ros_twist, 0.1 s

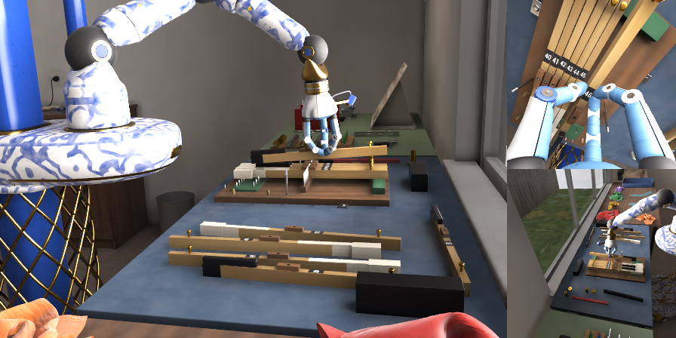R 550 224 872, 9 5 -99, 0 -100 -5, 6, tips 0 -15 145, 5 8 142, -5 8 142. Base. Camera 684 -1070 1137, -23 94 -23, 97 23 -5

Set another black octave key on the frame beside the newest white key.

twist: {linear: {x: -0.006, y: 0.003, z: -0.034}, angular: {x: 0.00, y: 0.00, z: 0.00}}
gripper: {position: 0.013}
thumb: {thumb_x: 0.000, thumb_y: 0.000, thumb_z: 0.000}
index: {index_x: 0.000, index_y: 0.000, index_z: 0.000}
middle: {middle_x: 0.000, middle_y: 0.000, middle_z: 0.000}
cmd_vel: {linear: {x: 0.000, y: 0.000}, angular: {z: 0.00}}
